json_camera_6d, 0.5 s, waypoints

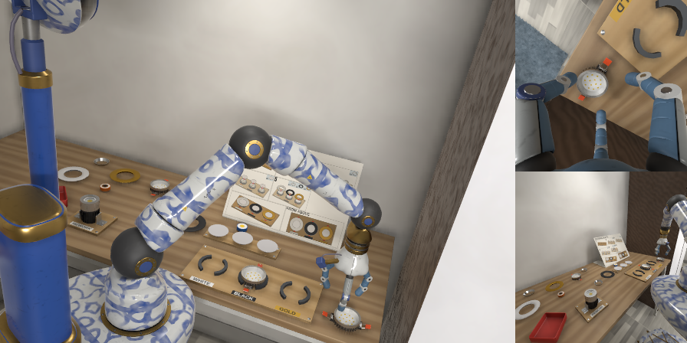R 223 322 1236, -14 88 45, 20 -42 88, 80, tips 0 -48 146, 41 24 146, -42 24 146. Base. Camera 899, 13 -88 -45
{"arm": {"position": [0.223, 0.322, 1.236], "rotation": [-0.971, -0.212, 0.114, 0.197, -0.424, 0.884], "gripper": 0.080, "thumb": [0.000, -0.048, 0.146], "index": [0.041, 0.024, 0.146], "middle": [-0.042, 0.024, 0.146]}, "base": [0.000, 0.000, 0.000]}

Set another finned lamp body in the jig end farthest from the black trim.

{"arm": {"position": [0.244, 0.358, 1.241], "rotation": [-0.956, -0.231, 0.180, 0.264, -0.411, 0.873], "gripper": 0.080, "thumb": [0.000, -0.048, 0.146], "index": [0.041, 0.024, 0.146], "middle": [-0.041, 0.024, 0.146]}, "base": [0.000, 0.000, 0.000]}
